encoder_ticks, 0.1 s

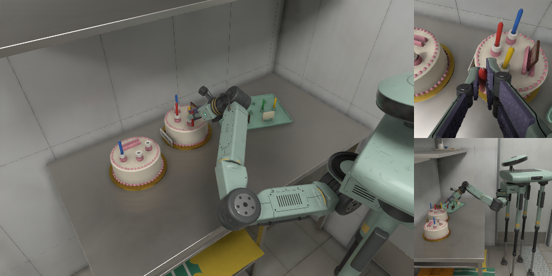R joints -65 100 66 118 114 79 -59, 804 39 190, 78 4 -63, 5 -100 0, 8. Torso joints 592. Base. Camera 174 712 897, 48 -57 -67, -77 -64 0
1310,3183,2802,3394,3339,2943,1373,8,592,0,0,2048

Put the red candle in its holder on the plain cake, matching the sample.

1269,3179,2794,3362,3338,2940,1407,0,592,0,0,2048
